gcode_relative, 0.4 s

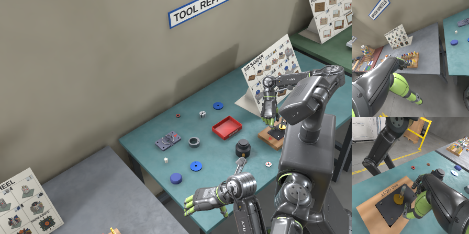R 148 -410 926, -33 6 -94, 13 99 2, 27, tips 16 18 107, 16 75 108, 6 44 74, -10 40 66, -21 39 59. L 288 340 1249, 0 0 -100, -100 0 0, 96, tips 15 12 123, 21 -106 124, 4 -106 125, -13 -107 122, -28 -104 102. Base. Camera 88 928 2266, 30 -66 -69, -94 -33 -10

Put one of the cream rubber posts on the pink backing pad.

T1 G91 G1 X80.2 Y33.0 Z10.4 A-0.7 B-2.4 C27.9 S26.7
T2 G91 G1 X2.0 Y-0.4 Z-0.3
